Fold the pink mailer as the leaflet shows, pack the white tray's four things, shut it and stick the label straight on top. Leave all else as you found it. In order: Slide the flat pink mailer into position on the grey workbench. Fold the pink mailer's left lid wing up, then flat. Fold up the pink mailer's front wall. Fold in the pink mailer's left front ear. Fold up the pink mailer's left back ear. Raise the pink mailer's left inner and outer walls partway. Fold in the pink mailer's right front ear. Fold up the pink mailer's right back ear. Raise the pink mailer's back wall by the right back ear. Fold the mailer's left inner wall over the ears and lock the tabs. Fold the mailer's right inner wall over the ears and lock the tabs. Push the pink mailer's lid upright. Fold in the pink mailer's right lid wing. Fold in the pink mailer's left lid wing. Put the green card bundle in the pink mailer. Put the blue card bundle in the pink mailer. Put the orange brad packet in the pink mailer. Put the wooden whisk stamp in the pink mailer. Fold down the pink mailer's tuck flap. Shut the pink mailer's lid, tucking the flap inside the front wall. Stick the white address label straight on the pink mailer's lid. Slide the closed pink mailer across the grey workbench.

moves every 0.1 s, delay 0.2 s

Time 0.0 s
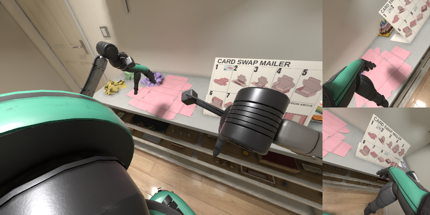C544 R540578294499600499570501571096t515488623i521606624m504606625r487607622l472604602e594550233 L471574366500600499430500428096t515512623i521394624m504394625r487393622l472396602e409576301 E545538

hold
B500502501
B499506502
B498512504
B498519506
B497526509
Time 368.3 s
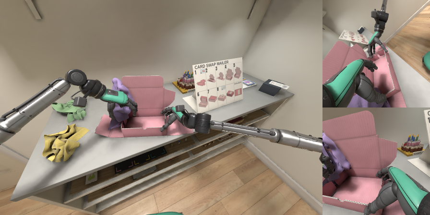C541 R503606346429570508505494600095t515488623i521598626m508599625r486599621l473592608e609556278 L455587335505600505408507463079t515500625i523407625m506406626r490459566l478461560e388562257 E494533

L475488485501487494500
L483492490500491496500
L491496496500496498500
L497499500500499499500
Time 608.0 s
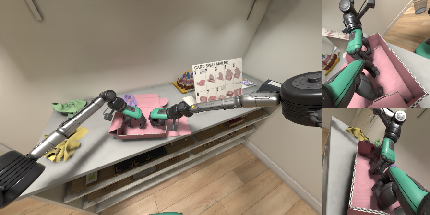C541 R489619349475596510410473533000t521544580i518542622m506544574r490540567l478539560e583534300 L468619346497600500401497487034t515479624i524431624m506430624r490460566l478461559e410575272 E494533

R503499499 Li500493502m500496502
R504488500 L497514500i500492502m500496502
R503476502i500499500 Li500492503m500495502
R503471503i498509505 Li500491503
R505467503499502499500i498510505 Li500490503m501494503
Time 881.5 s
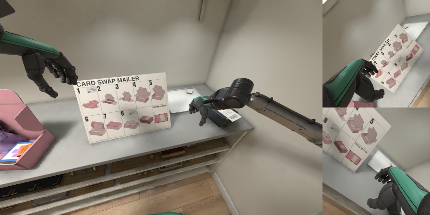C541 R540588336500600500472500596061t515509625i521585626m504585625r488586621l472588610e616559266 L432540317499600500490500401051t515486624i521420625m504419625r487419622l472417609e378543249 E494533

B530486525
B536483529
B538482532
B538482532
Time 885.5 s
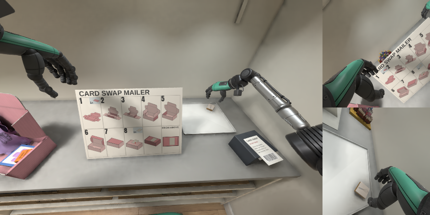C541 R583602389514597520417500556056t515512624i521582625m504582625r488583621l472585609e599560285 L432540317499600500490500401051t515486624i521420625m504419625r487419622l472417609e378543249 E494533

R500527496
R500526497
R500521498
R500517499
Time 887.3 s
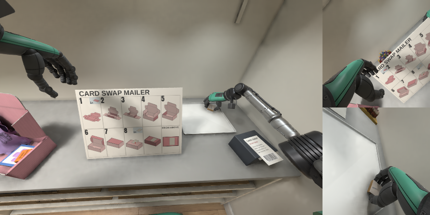C541 R583619387514597520418500557037t515522624i521574625m504575625r488573621l472575609e597566283 L432540317499600500490500401051t515486624i521420625m504419625r487419622l472417609e378543249 E494533

R500500500i499476493
Rt504538484i500474492m501485496r500496500l500497500
Rt503537484
Rt503535486i500475493m500486496r500495499
Rt502532488i499478494m500488496
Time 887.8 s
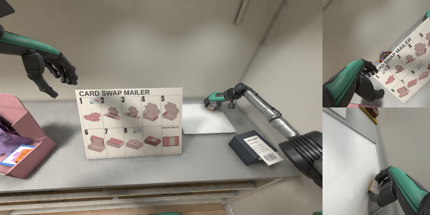C541 R583619387514597520418500557034t516525624i521573625m504574625r488570622l472569609e597566283 L432540317499600500490500401051t515486624i521420625m504419625r487419622l472417609e378543249 E494533

R500494500t501528491i499482496m500489497
R500483500t500524492i499484496m500491497r500497499
R499472499500501500500t500522494i499486497
R497468496500502500500t500520495m500492498r500498500e512489495
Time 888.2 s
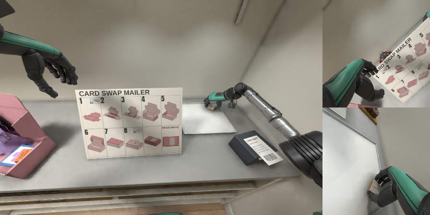C541 R583616387514597520417500556034t516524624i521573625m504574625r487570621l472569609e598565283 L432540317499600500490500401051t515486624i521420625m504419625r487419622l472417609e378543249 E494533

R490470490500505500500
R480475480500510500500t500521494i500486497
R469481472500514500500t500522494r501498499
R464484467500517501500t500524493i500485497r501497499
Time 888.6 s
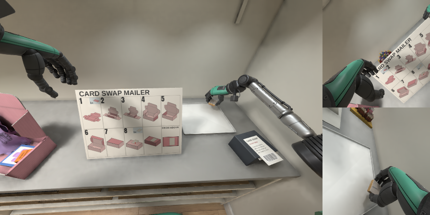C541 R579604383516597519422500563035t516523624i520573625m503573625r487569622l472569609e604563279 L432540317499600500490500401051t515486624i521420625m504419625r487419622l472417609e378543249 E494533

R462485465500518501500t500526492i500484496m501491497
R462485465500518501500r500498500
R462485464499517501500
R464486463499517501500
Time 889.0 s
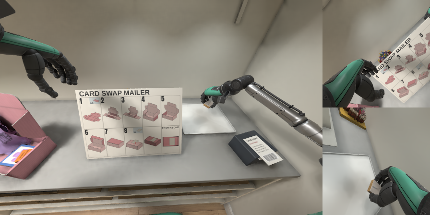C541 R565598369520597515440500580034t515523624i521572625m504573625r488569621l472569609e611562271 L432540317499600500490500401051t515486624i521420625m504419625r487419622l472417609e378543249 E494533

R466488461499515500500
R468489459500513500500
R471489458499512500500
R474490458499511501500
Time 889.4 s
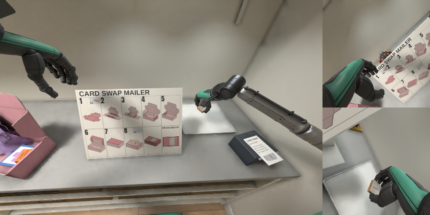C541 R551592352522597511459499591034t515523624i521572625m504573625r488570622l472569609e612562269 L432540317499600500490500401051t515486624i521420625m504419625r487419622l472417609e378543249 E494533

R477492462499509501500
R482494470499506500500
R489496481499504499500
R495499491
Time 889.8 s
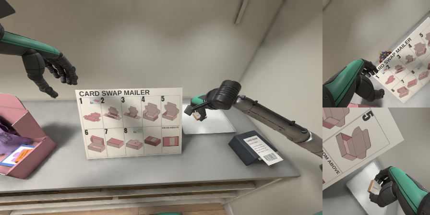C541 R541589337523597508471499596034t515523624i521572625m504573625r488570622l472569609e610564270 L432540317499600500490500401051t515486624i521420625m504419625r487419622l472417609e378543249 E494533

hold
hold
hold
R500499500
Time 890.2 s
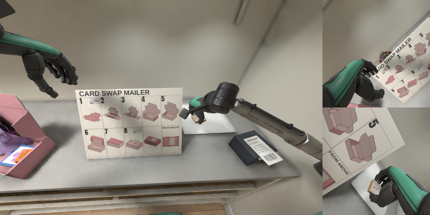C541 R540589335524597507472500596034t515523624i521572625m504573625r488570622l472569609e609565271 L432540317499600500490500401051t515486624i521420625m504419625r487419622l472417609e378543249 E494533

hold
B493503494
B480508484
Rt501525492i499485496r500497499 B465514473
B454518466
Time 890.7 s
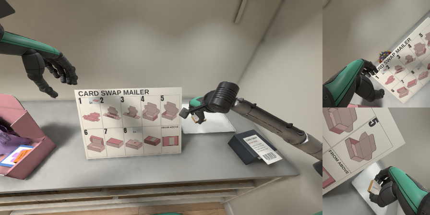C542 R540589334524597506472501596034t515523624i521572625m504573625r488570622l472569609e609565269 L432540317499600499490499401051t515486624i521420625m504419625r487419622l472417609e378543246 E494533

B448521461
B447521459
Rt501527491i500484496 B451520461
B459517468
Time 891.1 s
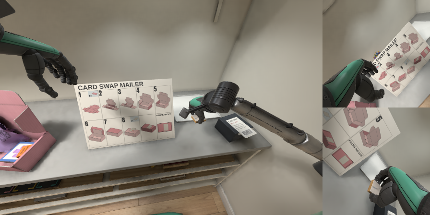C541 R540588335524597507472500596034t515523624i520572625m504573625r488569621l472569609e609565272 L432540317499600500490500401051t515486624i521420625m504419625r487419622l472417609e378543250 E494533

B471512477
B485506488
B495503496
B499505500
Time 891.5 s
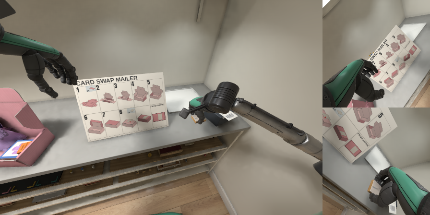C541 R540588335524597508472499596034t515523624i521572625m504573625r488569621l472569609e610565273 L432540317500600500490500401051t515486624i521420625m504419625r487419622l472417609e378543250 E494533

B499510500
R498498499500500500500 B498516500
B496521500
B496525500
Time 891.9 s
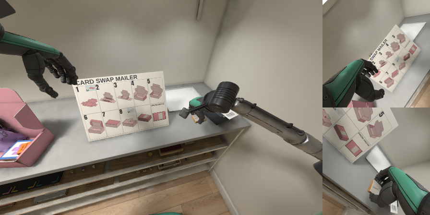C541 R540589335523597507472500596034t515523624i521572625m504573625r488569621l472569609e609565271 L432540317499600500490499401051t515486624i521420625m504419625r487419622l472417609e377543248 E494533

B496529499
B495534499
Rt501526492 B494538499
B494542499
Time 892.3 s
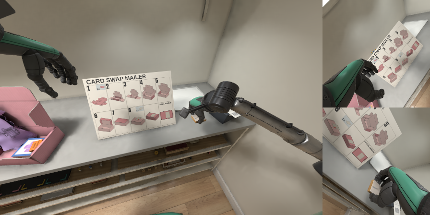C541 R540589335523597507472500596034t515523624i521572625m504573625r488569621l472569609e609565271 L432540317499600500490500401051t515486624i521420625m504419625r487419622l472417609e377543248 E494533

B493545498
B492549498
B492552498
Rt501525493i500485497 B491554498
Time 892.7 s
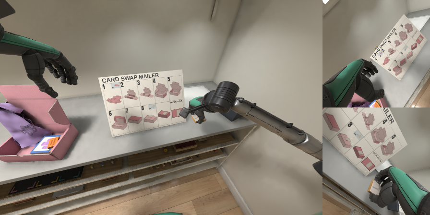C541 R540589335523597507472500596034t515523624i521572625m504573625r488569621l472569609e609565271 L432540317499600500490500401051t515486624i521420625m504419625r487419622l472417609e378543249 E494533

B491556498
B491558498
B491560498
Rt501523494i499487497m500492498 B490561498
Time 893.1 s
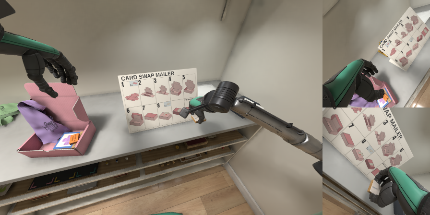C541 R540589335523597507472500596034t515523624i521572626m504573625r488569621l472569609e609565271 L432540317499600500490500401051t515486624i521420625m504419625r487419622l472417609e378543249 E494533

Rt501522494 B490562498
Rm500493498 B490562498
B490562498
B490561498
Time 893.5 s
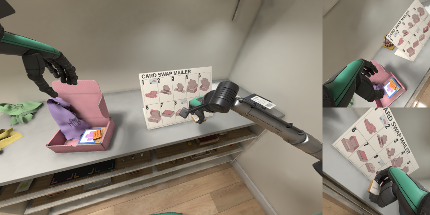C541 R540589335524597507472500596035t515523624i521572626m504573625r487569621l472569609e609565271 L432540317499600500490500401051t515486624i521420625m504419625r487419622l472417609e378543249 E494533

Rt501524493m500492497 B491560498
B491559498
B491557498
Rt501525493i500485497 B491555498
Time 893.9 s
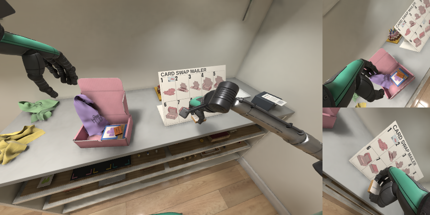C541 R540589335524597507472500596034t515523624i521572626m504573625r487569621l472569609e609565271 L432540317499600500490500401051t515486624i521420625m504419625r487419622l472417609e378543249 E494533

B492552498
B492549499
R501500500 B493546499
Rt501523493i500486496 B493543499
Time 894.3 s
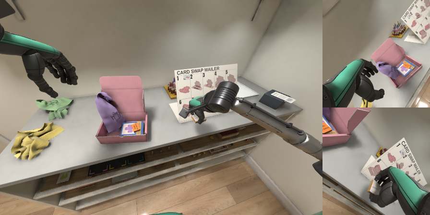C541 R540588335524597507472500596034t515523624i521572626m504573625r488569621l472569609e610565271 L432540317500600500490500401051t515486624i521420625m504419625r487419622l472417609e378543249 E494533

B494539498
B494535499
Rt501526492i499485496 B495531499
Rt502528491i499484496m500491497 B496526499
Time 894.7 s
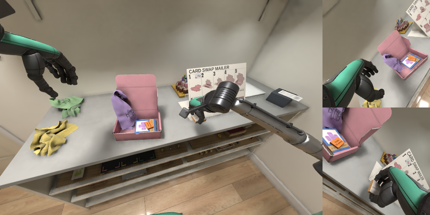C541 R540588335524597507472500596034t515523624i521572625m504573625r488569621l472569609e610565271 L432540317500600500490500401051t515486624i521420625m504419625r487419622l472417609e378543249 E494533

Rt502529491 B497522499
Rr501497499 B497517500
B498512500
Rt501527491 B499507500
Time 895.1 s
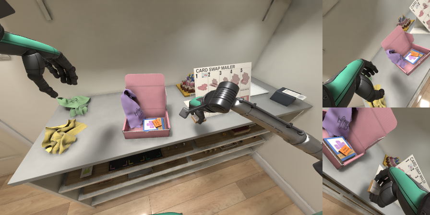C541 R540589335524597507472500596034t515523624i521572625m503573625r488569621l472569609e610565271 L432540317500600500490500401051t515486624i521420625m504419625r487419622l472417609e378543249 E494533

hold
hold
Rt501526492i500485496r500498499
hold
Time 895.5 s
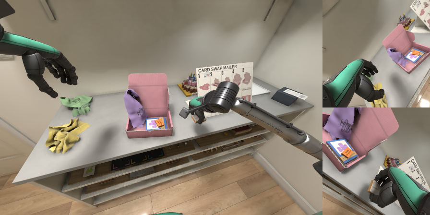C541 R540589335524597507472500596034t515523624i521572625m503573625r488569621l472569609e609565271 L432540317500600500490500401051t515486624i521420625m504419625r487419622l472417609e378543249 E494533

hold
R487500500500499500500
R473500500500497500500
R459501500500496500500
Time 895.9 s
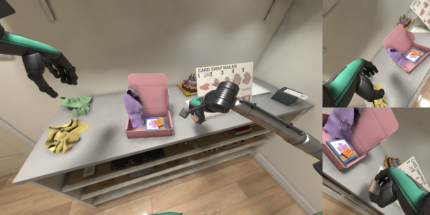C541 R539589335524597507472500596034t515523624i521572625m503573625r488569621l472569609e608566272 L432540317499600500490500401051t515486624i521420625m504419625r487419622l472417609e378543249 E494533

R451502499500496500500
R446501499500495500500
R445500499500494500500
R445501500500494500500
